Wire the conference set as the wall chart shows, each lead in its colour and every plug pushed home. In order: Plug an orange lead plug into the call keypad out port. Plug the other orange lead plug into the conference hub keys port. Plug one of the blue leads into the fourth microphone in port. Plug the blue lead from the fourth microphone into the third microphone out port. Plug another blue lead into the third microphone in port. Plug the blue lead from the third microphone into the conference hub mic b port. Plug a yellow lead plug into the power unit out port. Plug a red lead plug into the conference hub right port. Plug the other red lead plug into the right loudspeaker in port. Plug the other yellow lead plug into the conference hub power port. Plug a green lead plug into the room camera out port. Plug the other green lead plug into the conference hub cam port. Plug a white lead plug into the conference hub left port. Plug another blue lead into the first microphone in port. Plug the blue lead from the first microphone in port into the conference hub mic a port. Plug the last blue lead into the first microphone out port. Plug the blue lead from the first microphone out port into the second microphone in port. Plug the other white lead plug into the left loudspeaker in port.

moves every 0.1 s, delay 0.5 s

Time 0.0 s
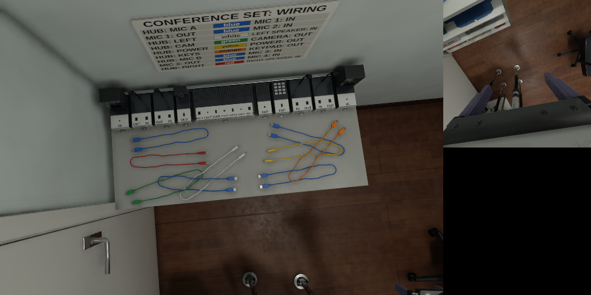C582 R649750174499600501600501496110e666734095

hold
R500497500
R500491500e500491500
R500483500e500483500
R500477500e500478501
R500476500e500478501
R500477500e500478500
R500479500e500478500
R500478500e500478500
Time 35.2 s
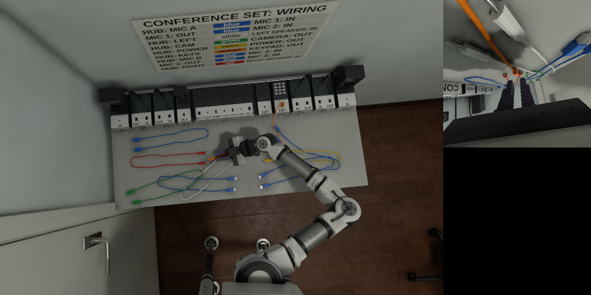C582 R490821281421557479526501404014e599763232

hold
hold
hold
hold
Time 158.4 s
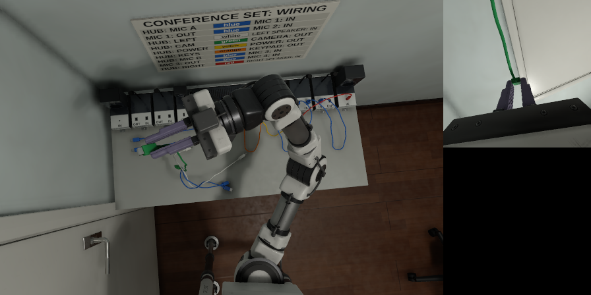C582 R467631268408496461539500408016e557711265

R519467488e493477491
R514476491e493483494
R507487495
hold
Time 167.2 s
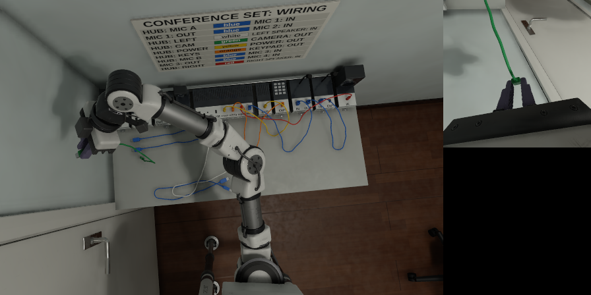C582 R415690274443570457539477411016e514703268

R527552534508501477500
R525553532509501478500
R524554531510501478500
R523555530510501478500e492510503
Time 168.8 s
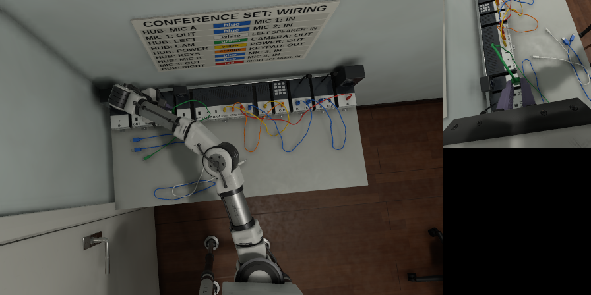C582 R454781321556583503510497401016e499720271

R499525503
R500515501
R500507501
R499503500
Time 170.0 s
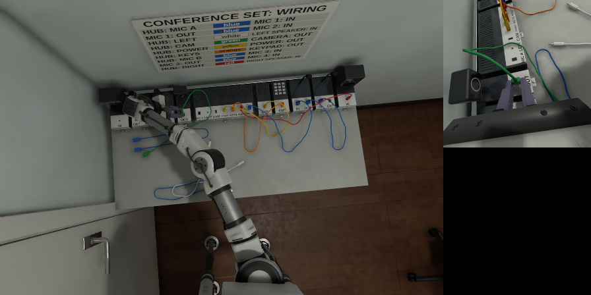C582 R457814328564576509511503401016e488743269

R502505500
R501506500500501500500
R500506500
R500505500
R499506500
R499508500
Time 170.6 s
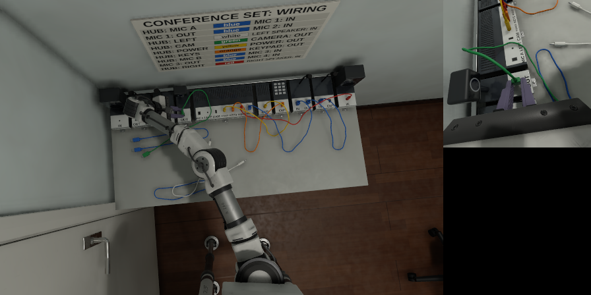C582 R457816328564576511512504401016e489743270

R499510500
R500511500
R500512500
R499513500
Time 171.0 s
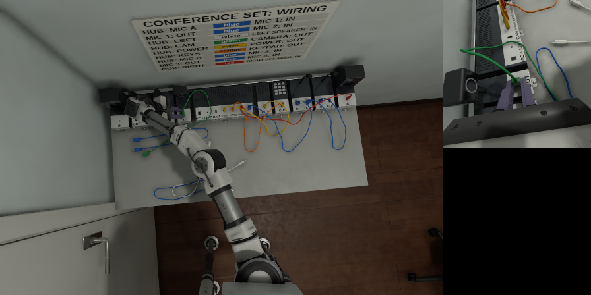C582 R457817328565575510510504401016e488745269

R499513500
R499516500
R500518500
R500502501500500501500
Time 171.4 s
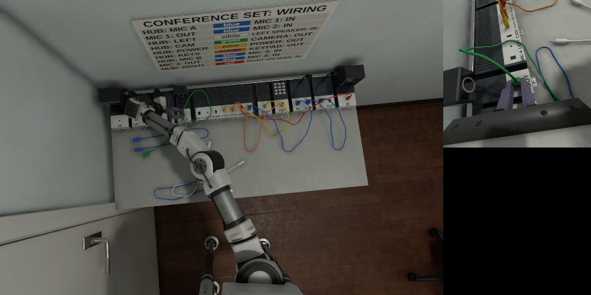C582 R457819328565575510510505401016e487746269

R500499501499500501500
R500498500
hold
hold
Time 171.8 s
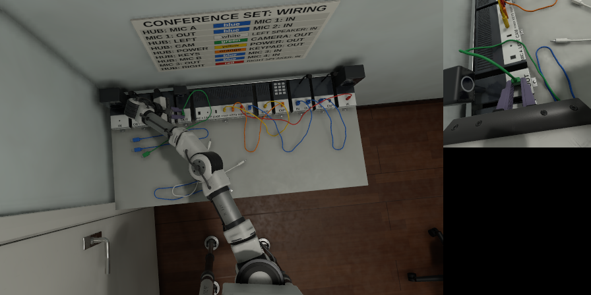C582 R457820328566574511511505401017e486748268

hold
R500498500501500501513
hold
hold
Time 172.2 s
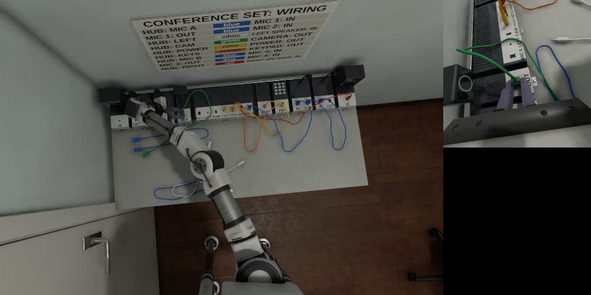C582 R457820328565575510511504401016e487747269

hold
hold
R500501499
R500501499
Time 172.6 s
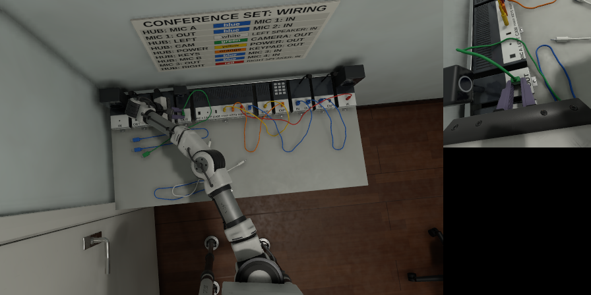C582 R457820328564576510511505401016e488746270

R498498499
R494494499
R489487497
R486479494499499500500
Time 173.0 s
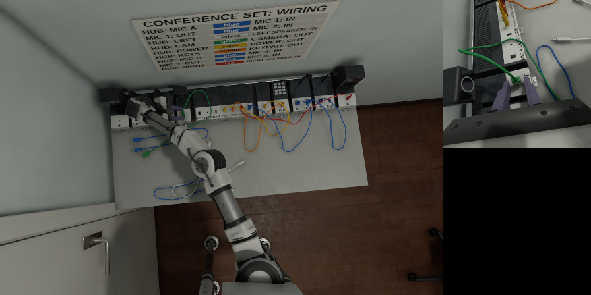C582 R457819328564576511511505401029e488746270

R484470490
R484465486499500501500
R485468484497500505500e505475502
R488474484494499509500
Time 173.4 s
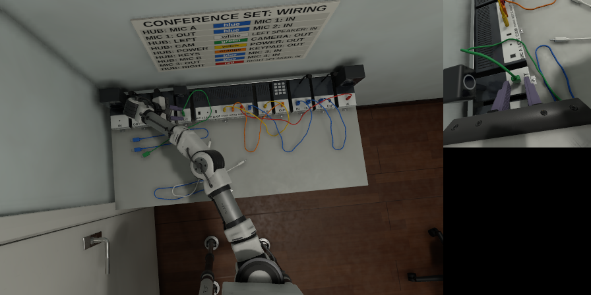C582 R456817328564576511510505401029e487746269

R491483485489498515500
R492492485486497521495
R492497485486496524500
R491499483486496525500
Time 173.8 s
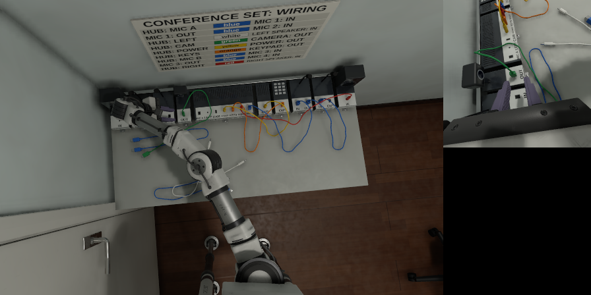C582 R448803322562578509511503401029e486736269

R489502482486496525500e542505509
R488504481487495526500e541511508
R488506480489495526500e543518506
R488508480489496527500e542524504
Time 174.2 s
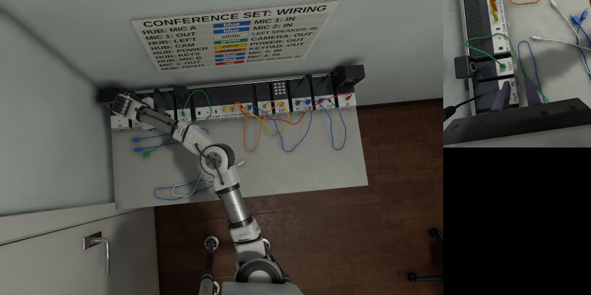C582 R444798315537593496517489402029e501731273

R487511481490496527500
R487513481491496527500
R488515482492496528500
R488518484493497528500
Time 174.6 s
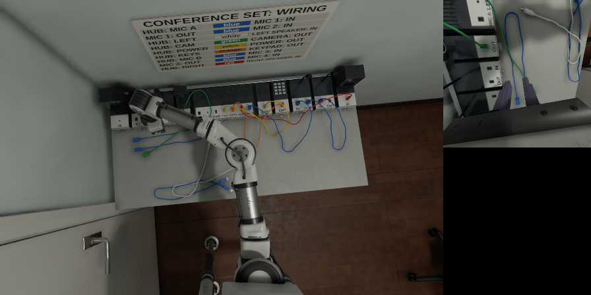C582 R439799307502598480530481407024e519735277

R489520486494498528500
R490522487495498528500e522554482
R491524490496498524500
R493523492497499519500
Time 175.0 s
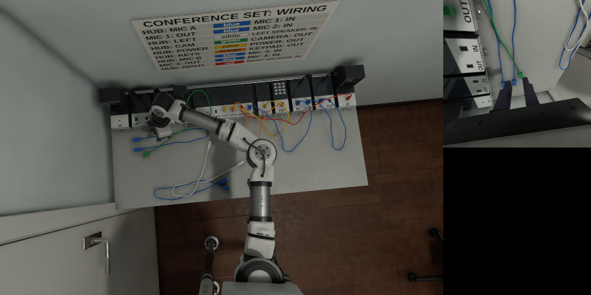C582 R433804298465588467543484411024e534751276

R495518495499500511500
R497511498500500505500
R499505499
hold
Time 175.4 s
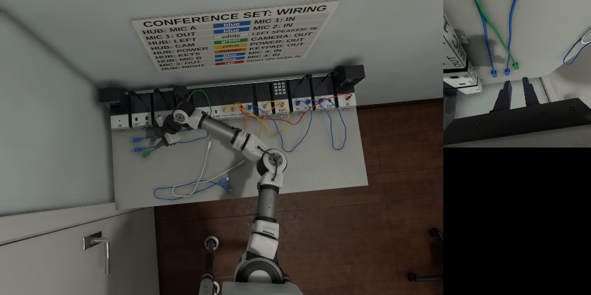C582 R428813293436565459550496414024e544773269

hold
hold
hold
R493501496
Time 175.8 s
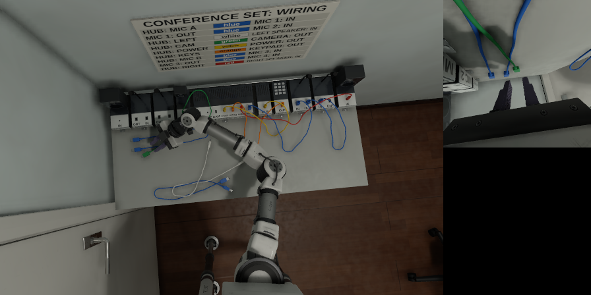C582 R427819291429557459551501414024e544782265

R486503492
R480506488499500499500
R477509487500500499500
R481515489500499499500
R488519493e489504499
R494516497
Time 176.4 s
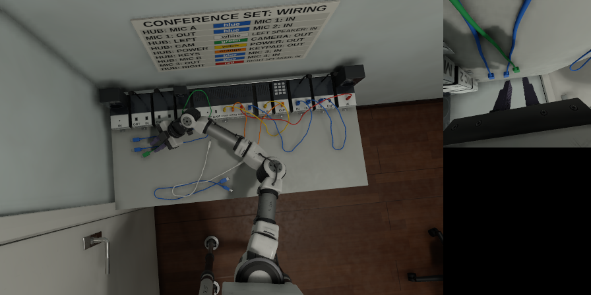C582 R425819290429557458551501414024e542782265

R498510499
hold
R500501500
R500500500500500500476
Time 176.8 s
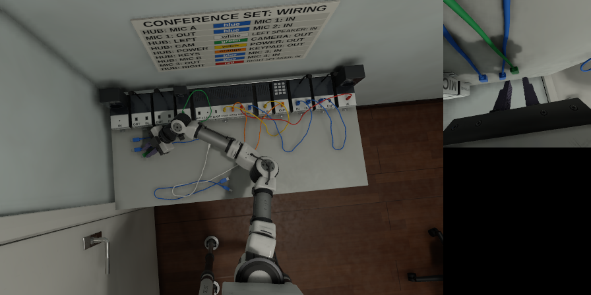C582 R417823285430558458552500414024e537783265

hold
hold
hold
hold
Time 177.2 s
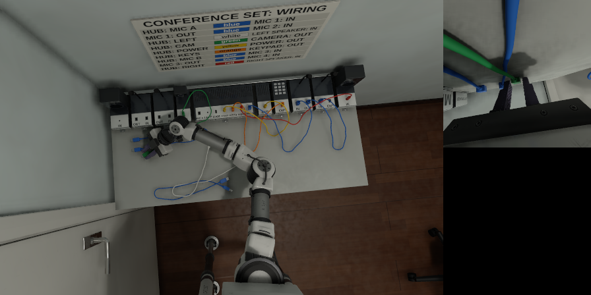C582 R416828284430558457552499414024e535785265

hold
hold
hold
R500496500
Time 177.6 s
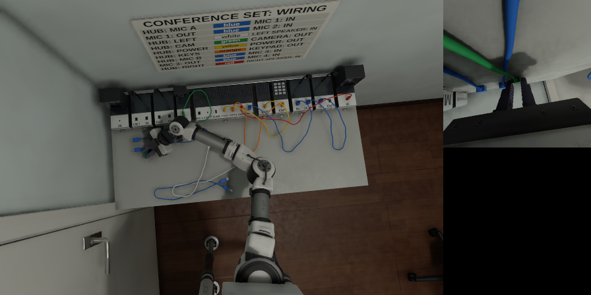C582 R416828284430558457552499415016e535785265

R500491499
R499483494
R497476486
R494469475e510487505
R492464465500500499500
R494460459501500495500
R496458458501500492500
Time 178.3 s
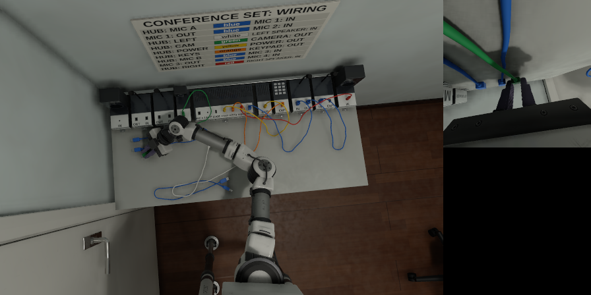C582 R415824283430558458552499414016e536784265

R499456459501501488500
R503456461502501484500e488443518
R511457465504502480500
R519459471504502477500
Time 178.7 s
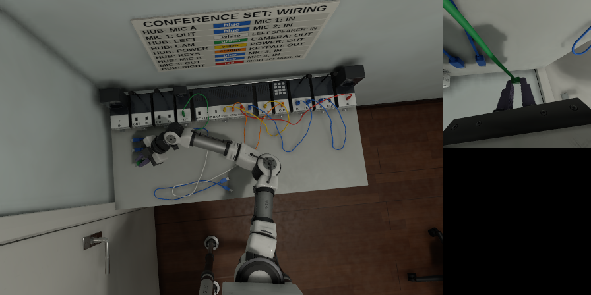C582 R413809270432560458551499414016e540776269

R529465484505503474500
R538473497506504472500
R545484512508504473500e497447495
R550494525508505473500
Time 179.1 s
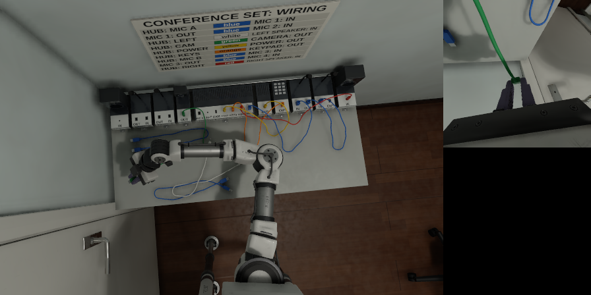C582 R414790253447576463548491413016e536752276

R552503536508505475500
R551510542509504477500
R548515546509504479500
R545518547509504481500e505487496
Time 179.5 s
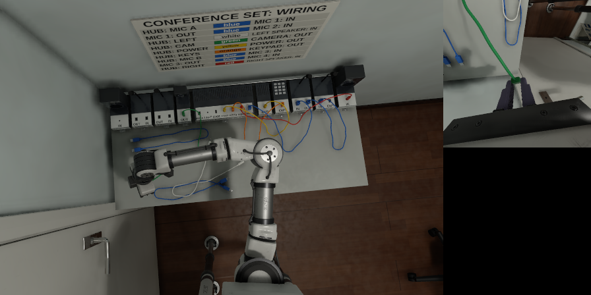C582 R430778251478594473537483409016e533727276

R542521548509504482500e501492498
R540523550509504483500e500496499
R538525551508503484500e496502501
R536526551509503485500e494505502
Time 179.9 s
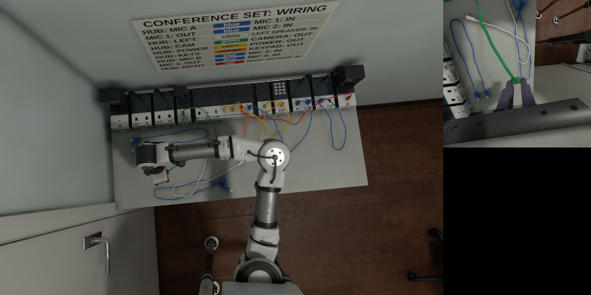C582 R451781268510598486525484404016e536718273

R533528551509503486500e490510504
R530529551509502486500e486514505
R528529552508502488500e487517505
R525530550507501491500e488520505
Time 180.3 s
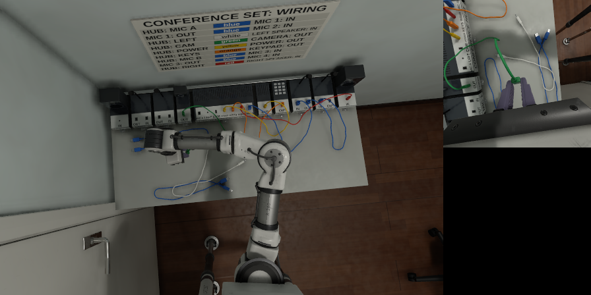C582 R469791288534594497516491402016e536716273

R521528546504500495500e489521505
R518525540502500498500e493520504
R513520531
R509515523
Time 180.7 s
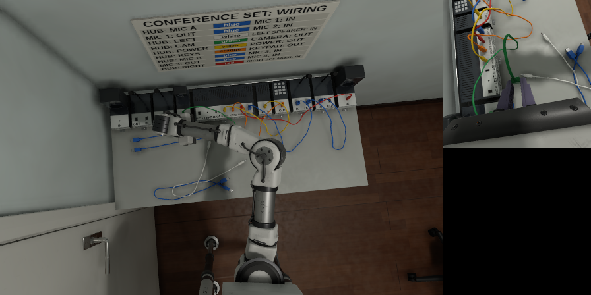C582 R482802310553585507511501401016e531721275

R505511515
R503506508
R502503503
hold
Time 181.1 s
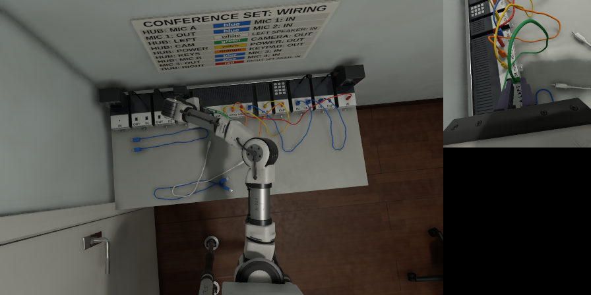C582 R489812327557582510510504401016e527729276

hold
hold
hold
R500502500
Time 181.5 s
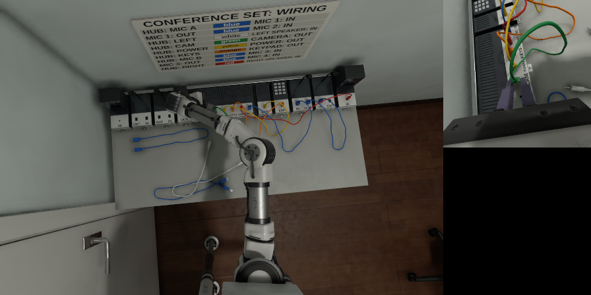C582 R491815331557582510511504401016e526732277

R500504500499500499500
R501505501
R501506501
R500506500
R500506500
R500507500
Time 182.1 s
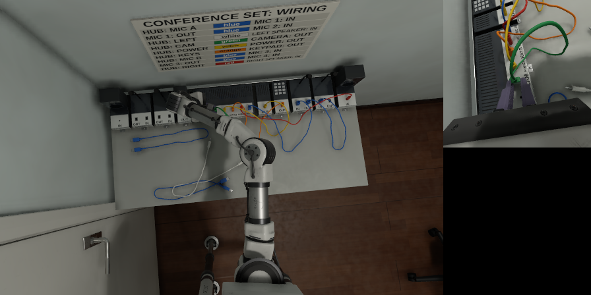C582 R491816331557582509511504401016e526733277

R500508500
R500510500
R500511500
R500513500
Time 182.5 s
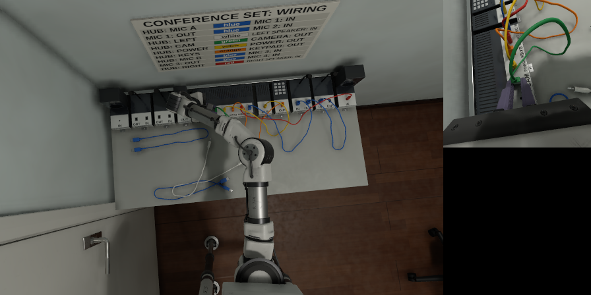C582 R491818331558581509511504401016e525734277

R500512500
R500514500e500503500
R500517500
R500519500
